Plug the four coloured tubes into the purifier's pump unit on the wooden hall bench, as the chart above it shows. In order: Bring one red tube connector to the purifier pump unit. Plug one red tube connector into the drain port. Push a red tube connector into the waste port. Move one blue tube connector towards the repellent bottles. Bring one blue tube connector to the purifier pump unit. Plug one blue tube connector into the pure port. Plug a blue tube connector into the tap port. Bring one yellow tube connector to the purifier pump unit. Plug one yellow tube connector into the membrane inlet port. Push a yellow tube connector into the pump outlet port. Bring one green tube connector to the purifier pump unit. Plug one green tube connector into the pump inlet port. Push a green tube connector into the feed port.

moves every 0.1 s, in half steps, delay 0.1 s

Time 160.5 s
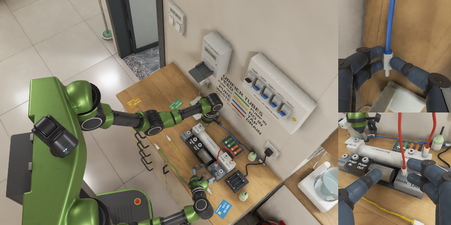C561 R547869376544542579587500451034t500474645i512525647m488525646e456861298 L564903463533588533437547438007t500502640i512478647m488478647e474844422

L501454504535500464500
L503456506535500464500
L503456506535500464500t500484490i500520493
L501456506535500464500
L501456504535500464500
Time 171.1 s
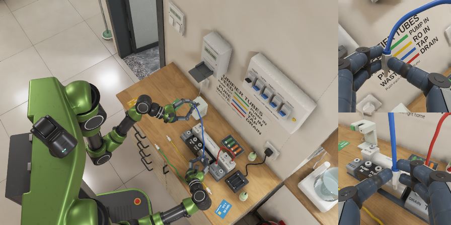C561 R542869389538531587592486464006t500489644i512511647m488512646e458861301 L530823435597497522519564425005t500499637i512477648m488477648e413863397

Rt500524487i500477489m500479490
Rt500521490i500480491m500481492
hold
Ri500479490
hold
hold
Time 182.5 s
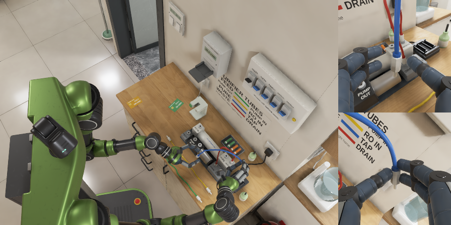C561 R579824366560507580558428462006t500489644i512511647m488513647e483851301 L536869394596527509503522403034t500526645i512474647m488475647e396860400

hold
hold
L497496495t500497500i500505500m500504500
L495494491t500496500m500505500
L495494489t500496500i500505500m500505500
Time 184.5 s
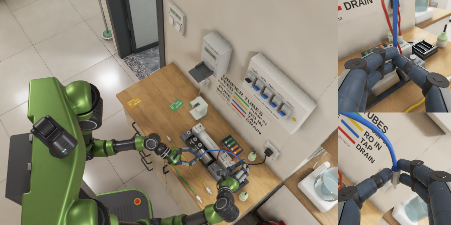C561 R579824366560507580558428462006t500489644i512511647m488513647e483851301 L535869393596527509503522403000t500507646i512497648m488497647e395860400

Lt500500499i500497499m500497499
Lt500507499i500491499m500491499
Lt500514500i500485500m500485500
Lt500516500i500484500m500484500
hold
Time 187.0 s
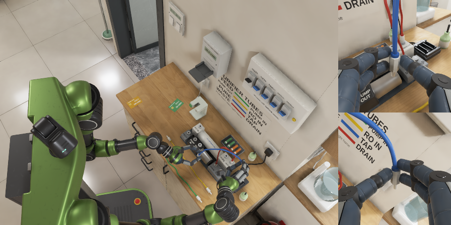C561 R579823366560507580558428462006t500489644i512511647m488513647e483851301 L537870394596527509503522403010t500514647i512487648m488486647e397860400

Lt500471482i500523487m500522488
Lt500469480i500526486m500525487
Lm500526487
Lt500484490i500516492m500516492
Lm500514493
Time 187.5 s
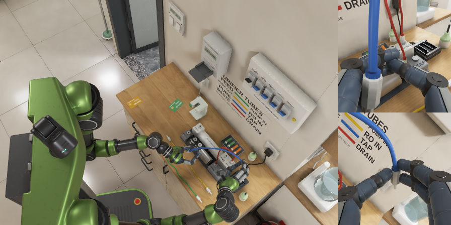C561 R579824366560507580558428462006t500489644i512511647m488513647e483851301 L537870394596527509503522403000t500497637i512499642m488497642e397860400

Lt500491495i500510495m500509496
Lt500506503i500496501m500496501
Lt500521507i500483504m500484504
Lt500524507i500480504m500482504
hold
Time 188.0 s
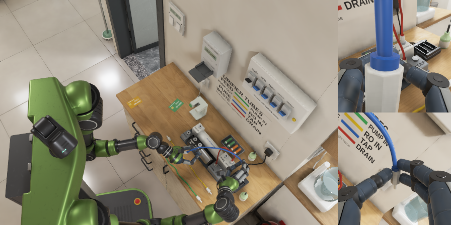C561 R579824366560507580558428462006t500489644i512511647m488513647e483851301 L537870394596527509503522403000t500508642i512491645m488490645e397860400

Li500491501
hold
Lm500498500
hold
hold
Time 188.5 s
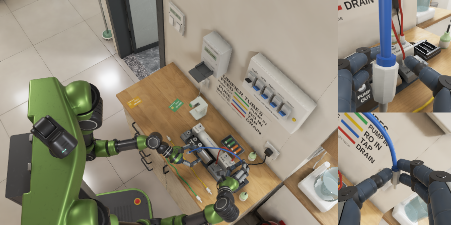C561 R579824366560507580558428462006t500489644i512511647m488513647e483851301 L537870394596527509503522403027t500523646i512478647m488478647e397860400

hold
hold
hold
hold
hold
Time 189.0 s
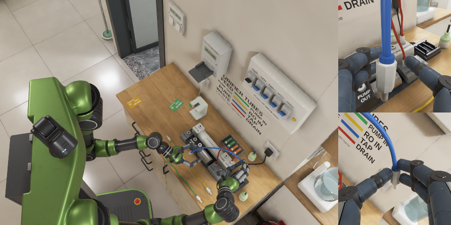C561 R579824366560507580558428462006t500489644i512511647m488513647e483851301 L537870394596527509503522403027t500523646i512478647m488478647e397860400

hold
hold
hold
hold
hold
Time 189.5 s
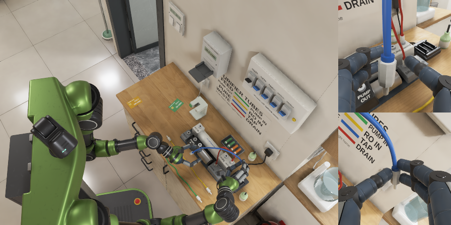C561 R579824366560507580558428462006t500489644i512511647m488513647e483851301 L537870394596527509503522403027t500523646i512478647m488478647e397860400

hold
hold
hold
hold
hold
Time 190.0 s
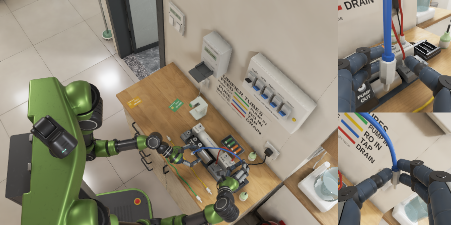C561 R579824366560507580558428462006t500489644i512511647m488513647e483851301 L537870394596527509503522403027t500523646i512478647m488478647e397860400

hold
hold
hold
hold
hold
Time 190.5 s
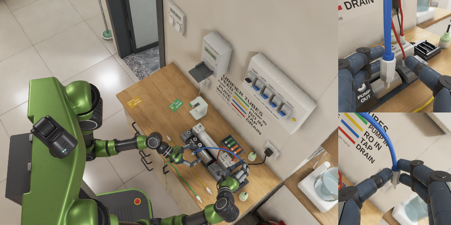C561 R579824366560507580558428462006t500489644i512511647m488513647e483851301 L537870394596527509503522403027t500523646i512478647m488478647e397860400

hold
hold
hold
hold
hold
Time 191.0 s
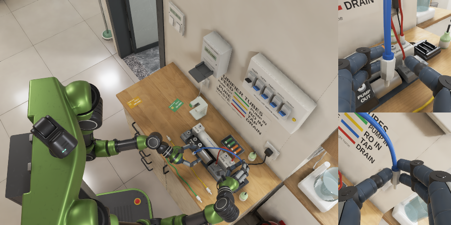C561 R579824366560507580558428462006t500489644i512511647m488513647e483851301 L537870394596527509503522403027t500523646i512478647m488478647e397860400

hold
hold
hold
hold
hold
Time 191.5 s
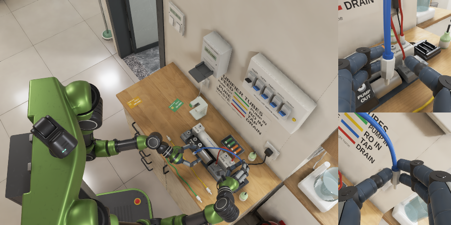C561 R579824366560507580558428462006t500489644i512511647m488513647e483851301 L537870394596527509503522403027t500523646i512478647m488478647e397860400

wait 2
L486488500499500504500
L475476503499500508500
L465466503498500512500
L465466503498500514500
L473474502
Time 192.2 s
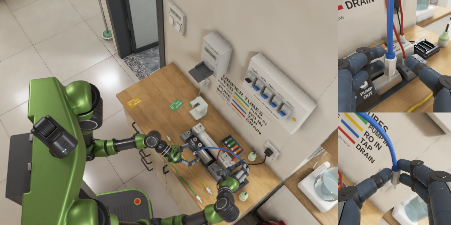C561 R579824366560507580558428462006t500489644i512511647m488513647e483851301 L534866395595531509502522402027t500523646i512478646m488478647e395860399

L484486502
hold
hold
hold
L500498502t500495500i500504500m500504500
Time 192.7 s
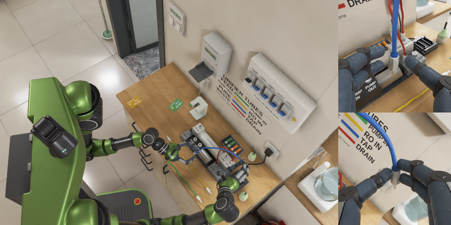C561 R579824366560507580558428462006t500489644i512511647m488513647e483851301 L531864395594534509501521402027t500523646i512478646m488478647e395859399

L502498502i500505500m500505500
Lt500495500m500505500
L502500500t500495500i500505500m500505500
Lt500495500i500505500m500505500
Lt500495500i500505500m500505500
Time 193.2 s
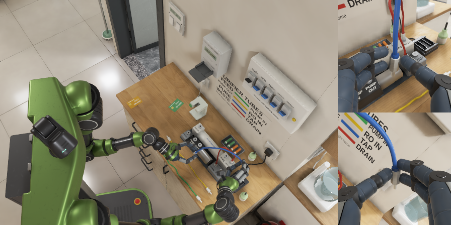C561 R579824366560507580558428462006t500489644i512511647m488513647e483851301 L532864395594534509502521402014t500515646i512484647m488484647e395860399

Lt500495500i500505500m500505500
Lt500499500i500505500m500501500
Lt500493497i500505498m500506498
Lt500481490i500514494m500515493
Lt500470482i500521489m500524488
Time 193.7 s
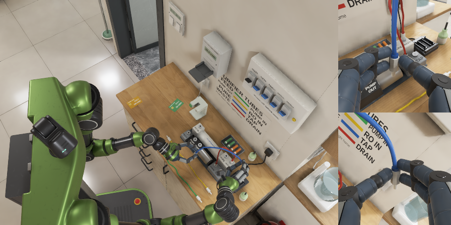C561 R579824366560507580558428462006t500489644i512511647m488513647e483851301 L532864395594534509501521402008t500513645i512488647m488487647e395860399

Lt500468480i500525487m500527487
Lt500471483i500523488m500524488
R496504499502500502500 L502500502500504500500t500477488i500519491m500520491
R486534502507500511500 L525508511496514497500t500478489i500518492m500519492
R473570504513498522500 L553516525491528493500
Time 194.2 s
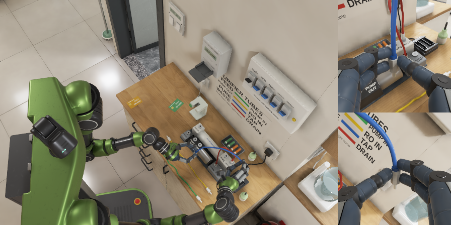C561 R579825366560507580560429462006t500489644i512511647m488513647e483852301 L533865396594534507499521402006t500511644i512488646m488487647e397860398

R465598507518498531500 L576520537487538488500
R463610507519498535500 L585522542486542484500
R460612509521498537500 L589520542486544484500
R458614508521496539500 L589520542486544484500
R458614508521496539500 L587520540486542484500
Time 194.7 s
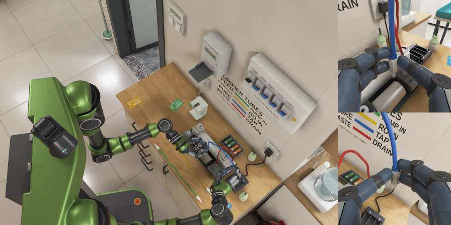C561 R572846368557510582574451455006t500489644i512511647m488513647e472857299 L550869402594525478474514404006t500511644i512488646m488487647e421863402

R459614507519496537500 L586522534486540486500
R459616507519498537500 L584528518489532488500
R459616507519498537500 L583532501493522493500
R458616508519498537500 L581538481497512495500
R461608507519498535500 L575540470
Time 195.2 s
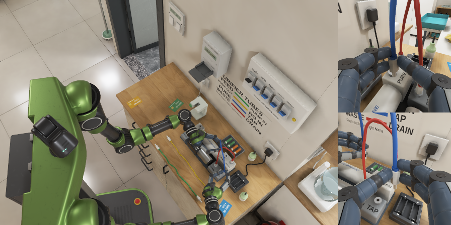C561 R564869369552513584585478452006t500489644i512511647m488513647e465859298 L567875405589515457455510411006t500511644i512488646m488487647e445859412

R469578504515498526500 L552530473
R482544502 L528518484t500476488i500519491m500521491
Lt500478489i500518492m500519492
hold
hold
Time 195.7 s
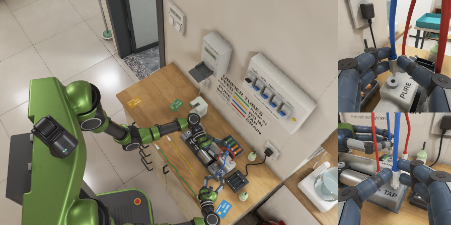C561 R561879370550514586587491451006t500489644i512511647m488513647e464860297 L574879402589515456455510411006t500511644i512488646m488487647e452857413

hold
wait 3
L498504500504500503500
L500512500508500503500
L500516500
L500518500
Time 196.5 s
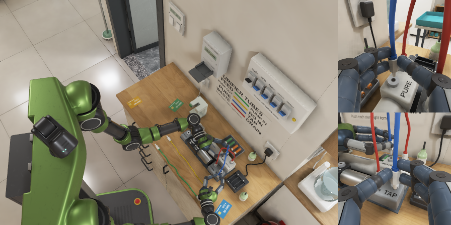C561 R561879370550514586587491451006t500489644i512511647m488513647e464860297 L574881402588517456454511412006t500511644i512488646m488487647e452857413

L498518500
L498518500
hold
hold
hold
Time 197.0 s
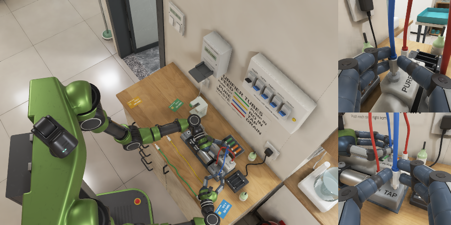C561 R561879370550514586587491451006t500489644i512511647m488513647e464860297 L574884402588517457454512412006t500511644i512488647m488487647e452857413

Lt500475486i500521490m500522490
Lt500472484i500523489m500524488
L498502498t500470481i500525487m500526486
hold
L498510498
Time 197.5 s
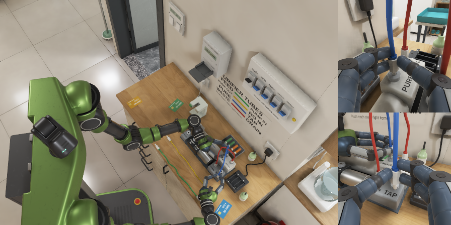C561 R561879370550514586587491451006t500489644i512511647m488513647e464860297 L574884402588517457455512412006t500510644i512488646m488487647e453857413

L498518500
L498524500
L498526500
L496522499
hold
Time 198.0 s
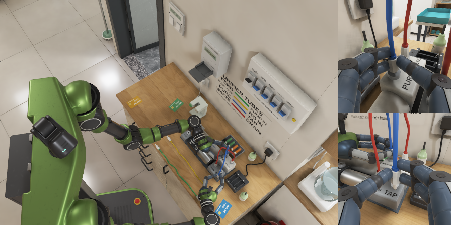C561 R561879370550514586587491451006t500489644i512511647m488513647e464859297 L574886402589516457455512412006t500510644i512487647m488487647e453856413

hold
hold
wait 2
L496508499
L498504500
L498502500
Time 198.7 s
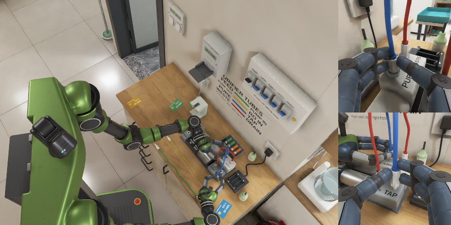C561 R561879370550514586587491451006t500489644i512511647m488513647e464860297 L574887402589517457455512412006t500510644i512487647m488487647e453857413

L498500500
L498498500
hold
L498496500
hold
Lt500473484i500524488m500525488
Lt500478488i500519491m500520491
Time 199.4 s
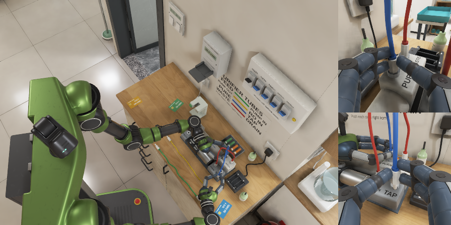C561 R561879370550514586587491451006t500489644i512511647m488513647e464860297 L574887402588518457454512412006t500511644i512487647m488487647e453857413

Lt500479489
L498496500
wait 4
L498494500
L498492500
hold
hold
hold
L496496499t500481491i500516493m500517493
L496500499t500493496i500507496m500508496
Lt500506500i500496499m500497499
R498500502 L496500499t500511501i500492500m500493500
R509514519 L490498503t500511502i500492500m500492500
